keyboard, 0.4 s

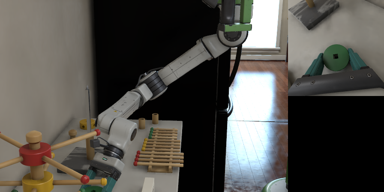R -164 647 1149, -42 71 -57, -80 0 60, 71. Base. Camera 671, 0 28 96, 100 1 0

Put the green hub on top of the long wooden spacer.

> d3 r26 w13 x10
